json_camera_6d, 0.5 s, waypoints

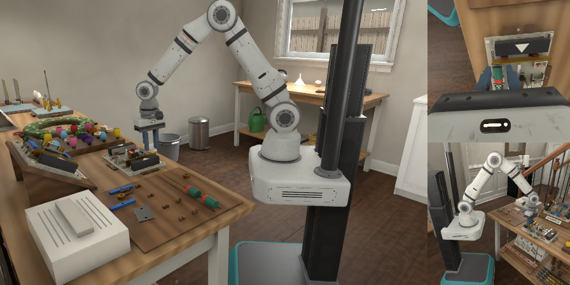R -248 16 1141, -1 94 33, -74 22 -64, 30. Base. Camera 459, 0 -94 -33
{"arm": {"position": [-0.248, 0.016, 1.141], "rotation": [0.672, 0.251, -0.697, -0.740, 0.219, -0.636], "gripper": 0.030}, "base": [0.000, 0.000, 0.000]}

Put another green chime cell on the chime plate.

{"arm": {"position": [-0.135, 0.068, 0.985], "rotation": [0.672, 0.248, -0.697, -0.740, 0.219, -0.636], "gripper": 0.034}, "base": [0.000, 0.000, 0.000]}
